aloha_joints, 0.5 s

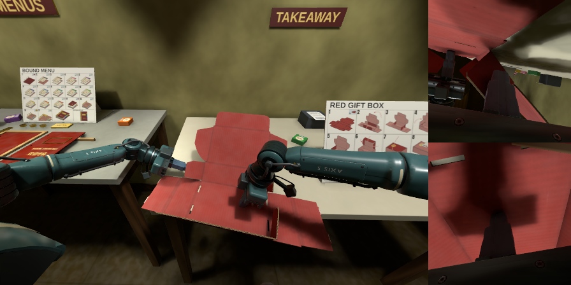R joints 91 18 -103 95 -86 64 -21, 435 27 17, 0 24 -97, -99 -12 -3, 0. L joints 62 67 -79 87 -29 51 -92, 503 244 46, 25 -87 -42, 96 27 2, 0. Torso joints 307. Base. Head 17 34. Camera 113 25 455, 80 24 -56, 29 -96 0
[1.075, 1.166, -1.384, 1.513, -0.515, 0.883, -1.603, 0.00, 1.592, 0.307, -1.800, 1.655, -1.505, 1.112, -0.371, 0.00, 0.307, 0.000, 0.000, 0.000, 0.293, 0.591]

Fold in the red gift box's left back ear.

[1.062, 1.154, -1.379, 1.651, -0.525, 0.761, -1.548, 0.00, 1.569, 0.299, -1.813, 1.643, -1.510, 1.099, -0.378, 0.00, 0.307, 0.000, 0.000, 0.000, 0.293, 0.591]
